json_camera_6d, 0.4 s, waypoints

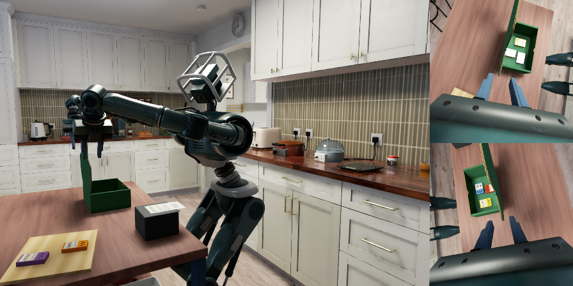R -581 12 1247, 25 92 -31, -86 6 -50, 35. L -405 37 956, -26 82 51, 85 -5 52, 35. Base. Camera 364, 0 -99 -11
{"right": {"position": [-0.581, 0.012, 1.247], "rotation": [0.440, -0.391, -0.808, -0.863, 0.064, -0.501], "gripper": 0.035}, "left": {"position": [-0.405, 0.037, 0.956], "rotation": [-0.453, -0.567, 0.688, 0.854, -0.055, 0.517], "gripper": 0.035}, "base": [0.000, 0.000, 0.000]}

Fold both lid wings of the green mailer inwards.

{"right": {"position": [-0.564, 0.079, 1.224], "rotation": [0.440, -0.391, -0.809, -0.863, 0.065, -0.501], "gripper": 0.035}, "left": {"position": [-0.426, 0.098, 0.993], "rotation": [-0.437, -0.568, 0.697, 0.865, -0.054, 0.498], "gripper": 0.035}, "base": [0.000, 0.000, 0.000]}
